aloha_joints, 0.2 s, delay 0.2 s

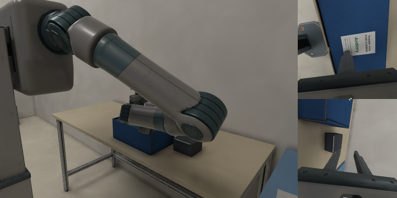R joints 34 57 -91 138 -36 -83 6, 503 -258 205, 93 -1 -37, 37 -1 93, 49. L joints 88 7 -119 94 86 -61 -2, 542 -28 138, 0 1 -100, 100 -1 0, 0. Torso joints 877. Base. Camera -210 -812 528, 70 67 -23, 69 -72 0
[1.542, 0.123, -2.079, 1.638, 1.502, -1.067, -0.043, 0.00, 0.586, 0.999, -1.581, 2.403, -0.624, -1.445, 0.106, 0.38, 0.877, 0.000, 0.000, 0.000]

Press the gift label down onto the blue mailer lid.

[1.545, 0.124, -2.072, 1.629, 1.512, -1.073, -0.058, 0.00, 0.587, 0.999, -1.580, 2.403, -0.622, -1.444, 0.106, 0.38, 0.877, 0.000, 0.000, 0.000]
